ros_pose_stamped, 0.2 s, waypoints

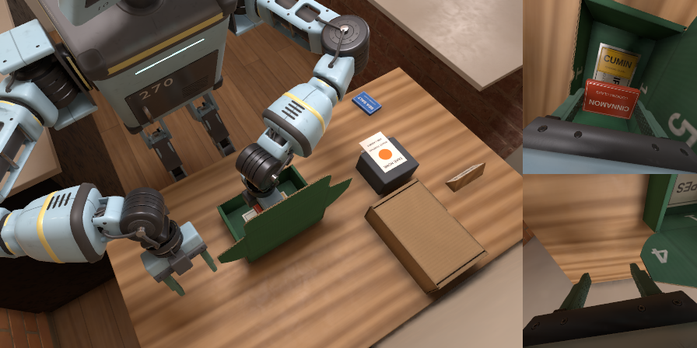R 546 -211 956, 42 2 -91, -3 100 0, 70. L 474 13 889, -1 1 -100, 100 -3 -1, 84. Base. Camera 765 -144 1668, -42 23 -88, 57 82 -6
right_pose: {position: {x: 0.5459, y: -0.2110, z: 0.9562}, orientation: {x: -0.015, y: 0.977, z: 0.005, w: 0.214}}
right_gripper: {position: 0.0700}
left_pose: {position: {x: 0.4744, y: 0.0125, z: 0.8892}, orientation: {x: -0.718, y: -0.696, z: 0.002, w: 0.005}}
left_gripper: {position: 0.0841}
base: {forward: 0.0000, left: 0.0000, turn_left: 0.000}

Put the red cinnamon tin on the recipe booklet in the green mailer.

right_pose: {position: {x: 0.5457, y: -0.2107, z: 0.9562}, orientation: {x: -0.013, y: 0.976, z: 0.004, w: 0.216}}
left_pose: {position: {x: 0.4765, y: -0.0013, z: 0.8511}, orientation: {x: -0.722, y: -0.692, z: 0.001, w: 0.002}}
left_gripper: {position: 0.0785}
base: {forward: -0.0001, left: -0.0002, turn_left: 0.000}
